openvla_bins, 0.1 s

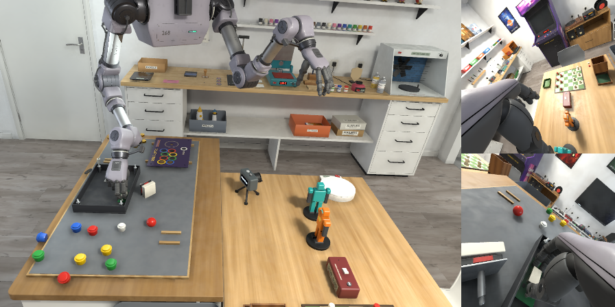R -422 157 1321, -5 87 49, 5 49 -87, 27, tips 15 24 124, 22 67 125, 5 67 125, -12 42 56, -28 39 51. L 290 -242 1223, -7 87 48, -59 -43 68, 96, tips 15 12 123, 26 -105 124, 5 -106 125, -16 -106 122, -40 -102 103. Base. Camera 1723, 7 -87 -48

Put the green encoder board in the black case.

128 127 127 128 128 128 79 128 127 128 128 129 128 128 129 128 128 128 128 128 128 128 128 128 128 128 128 128 255 128 128 128 128 128 128 128 128 128 128 128 128 128 128 128 128 128 128
